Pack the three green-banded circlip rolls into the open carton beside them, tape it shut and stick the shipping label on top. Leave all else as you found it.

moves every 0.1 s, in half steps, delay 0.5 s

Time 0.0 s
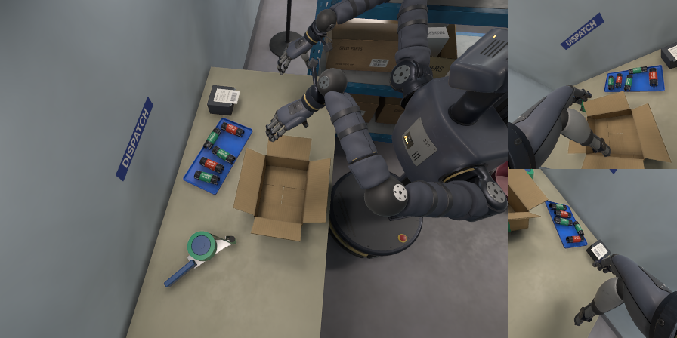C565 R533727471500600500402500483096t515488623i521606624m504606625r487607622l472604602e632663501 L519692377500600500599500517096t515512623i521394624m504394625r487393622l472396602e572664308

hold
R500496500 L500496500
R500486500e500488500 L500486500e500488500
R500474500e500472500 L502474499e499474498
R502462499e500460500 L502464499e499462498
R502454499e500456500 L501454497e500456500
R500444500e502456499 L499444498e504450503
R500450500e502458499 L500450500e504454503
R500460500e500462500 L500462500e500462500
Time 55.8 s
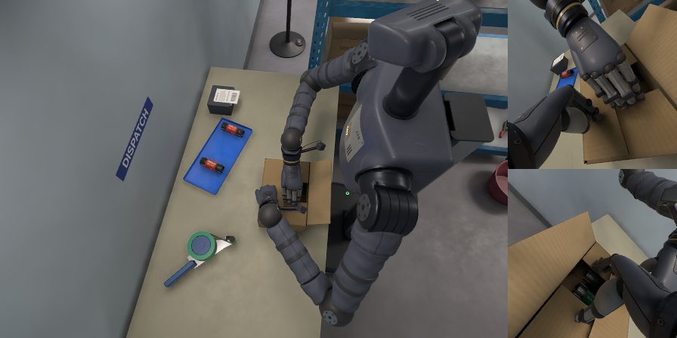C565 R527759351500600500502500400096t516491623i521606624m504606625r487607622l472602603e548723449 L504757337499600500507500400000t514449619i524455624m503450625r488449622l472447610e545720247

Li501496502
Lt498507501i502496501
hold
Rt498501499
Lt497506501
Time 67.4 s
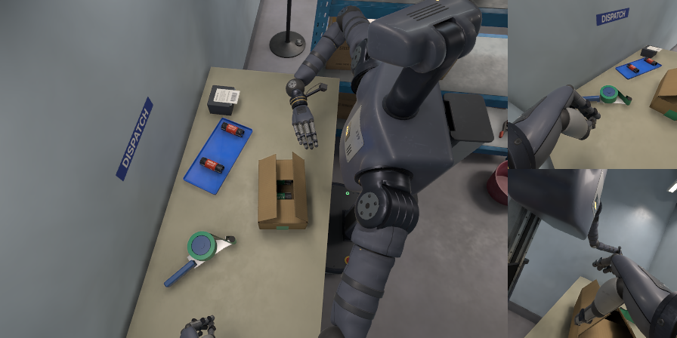C565 R544730386524564427491427432096t515488623i521606624m504606626r487606622l472605602e582686487 L458718240529586543583500444000t510458620i522453625m503449626r488449622l472447610e537688227

R501500502 L499500503 B514499443
B512499454
L503500496 B507500471
L503500494 B503500489
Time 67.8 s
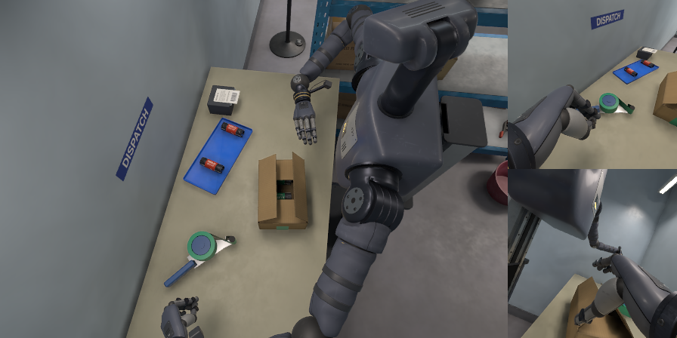C565 R544730391516564425484427434096t515488623i521606624m504606626r487606622l472605602e591686488 L443718256533586539576500435000t510458620i522453625m503449626r488449622l472447610e523688232

hold
hold
hold
L500500500500498500500
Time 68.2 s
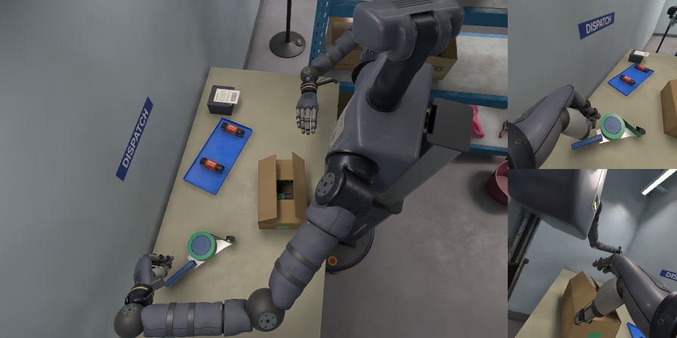C565 R545730400504564423474427437096t515488623i521606624m504606626r487606622l472605602e608686487 L423718283539586533565500424000t510458620i522453625m503449626r488449622l472447610e498688247

hold
L500498500
hold
hold
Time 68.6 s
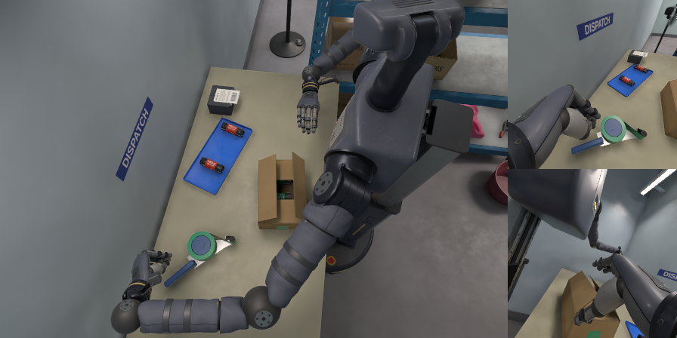C565 R546730400503564424473427437096t515488623i521606624m504606626r487606622l472605602e610686487 L423718283539586533564500423000t510458620i522453625m503449626r488449622l472447610e495688249

hold
hold
R500510500e500510500 L500508500e500510500
R500524500e500526500 L500524500e500524500
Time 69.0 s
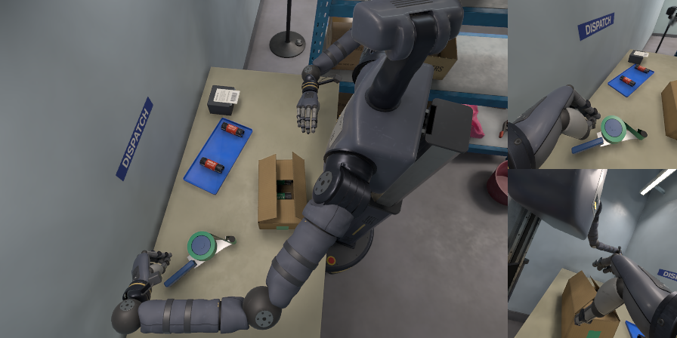C565 R546730400503564424473427437096t515488623i521606624m504606626r487606622l472605602e610686487 L423718283539586533565500424000t510458620i522453625m503449626r488449622l472447610e496688249

R500540500e500538500 L500540500e500538500
R500550500e499546498 L500550500e501544502
R500548500e499546498 L500548500t500499501e501544502
R500542500e500542500 L500542500e500542500
R500542500e500542500 L502542499e500542500
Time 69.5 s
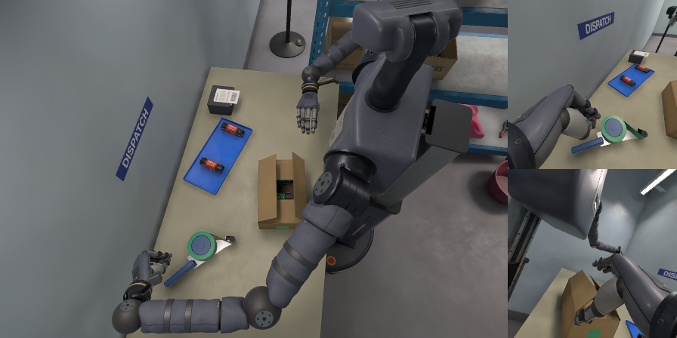C565 R546732400503564424473427437096t515488623i521606624m504606626r487606622l472605602e610687487 L423719283539586533565500424000t510458620i522453625m503449626r488449622l472447610e495688249

R500538500e500538500 L500538500m501502499e500540500
R500532500e501534502 L500532500e499536498
R500522500e502526504 L500520500e499530498
Le499514498
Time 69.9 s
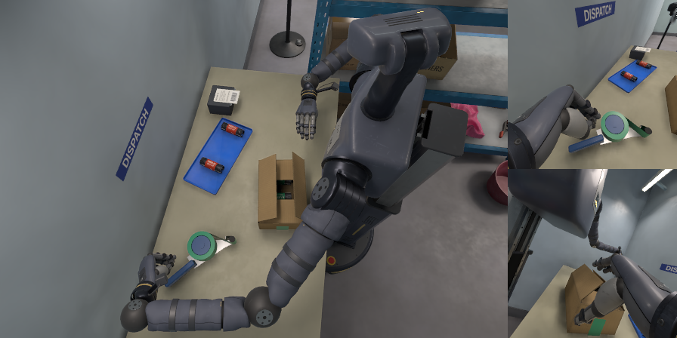C565 R546742400503564423473427437096t515488623i521606624m504606626r487606622l472605602e610696487 L423730283539586533565500424000t510458621i522453625m503449626r488449622l472447610e495697249

L500500500
hold
hold
R500500500
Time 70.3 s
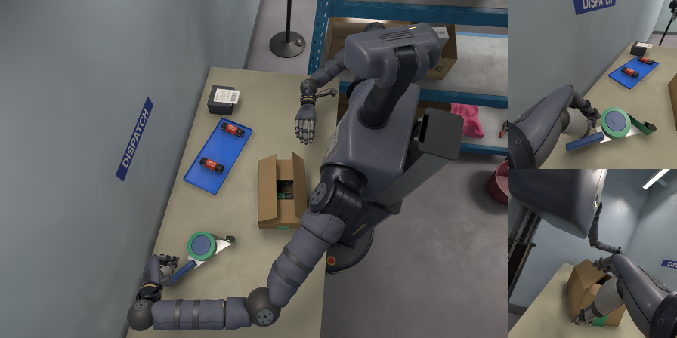C565 R546750400503564424473427437096t515488623i521606624m504606626r487606622l472605602e610705487 L423738283539586533565500424000t510457621i522453625m504449626r488449622l472447610e495706249

hold
L502512499t499504500i501496501m500498499r499496500l500497500
L502530499t499515501i501486502m500489500r499488501l498488501
L502554499t499525501i501473503m499480500r500477501l500477500
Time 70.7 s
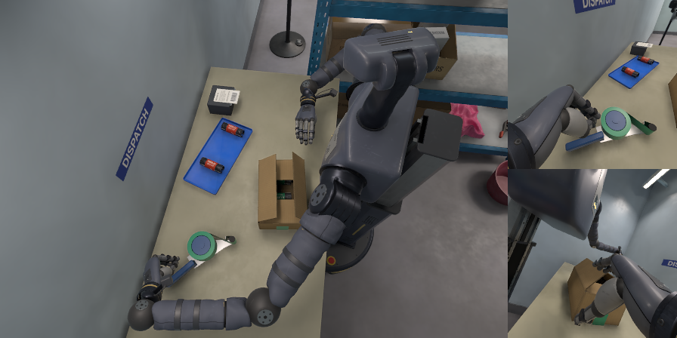C565 R546750400503564424473427437096t515488623i521606624m504606626r487606622l472605602e610706487 L423738283539586533565500424000t510457621i522453625m504449626r488449622l472447610e495708249

L503572501t501522501i499475500m500479500r501483500
L503582501t502513501r501491499l501488499
L504584498t503505501m501493500r500494499l501494499
L502570499m500497500
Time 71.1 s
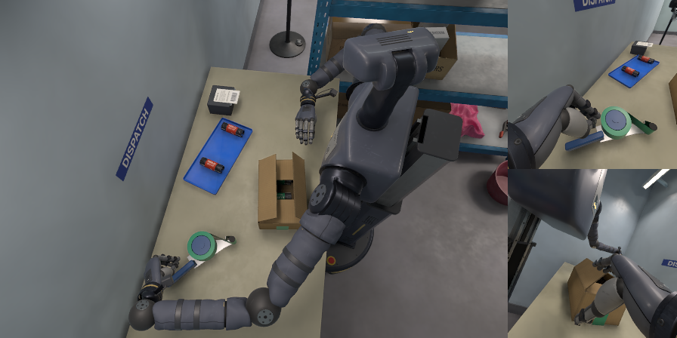C565 R546750400503564424473427437096t515488623i521606624m504606626r487606622l472605602e610706487 L423740283539586533565500424000t510459621i522452625m504447626r487447622l472445610e495708249

L502548499t502500501
L502528499i500499500
L500514500t502499501
L500504500
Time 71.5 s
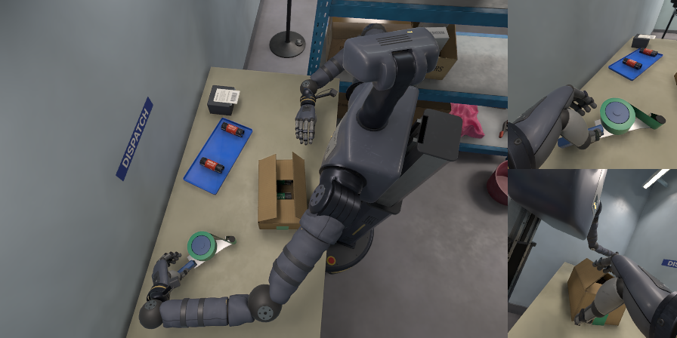C565 R545750400503564424473427437096t515488623i521606624m504606626r487606622l472605602e610706487 L424756283539586534565500424043t510483623i522425626m503425626r488427622l472423610e496714251

L500500500
hold
hold
Lt501500500m501500500
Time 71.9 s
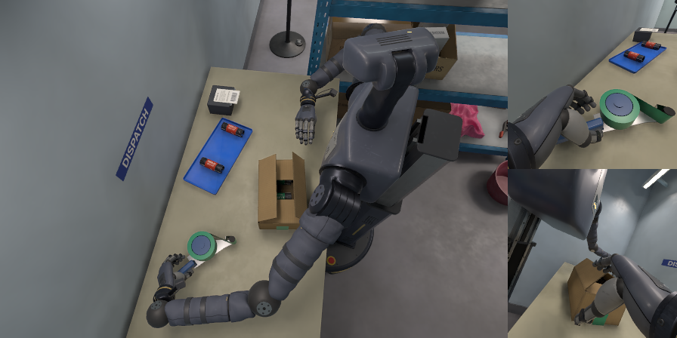C565 R545750400503564424473427437096t515488623i521606624m504606626r487606622l472605602e610706487 L424765283539586534565500424045t513484624i521424626m503423626r487423622l473421609e496718254

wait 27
L495518496
L492536493500502500500
L493546495
L497550499
L500546500
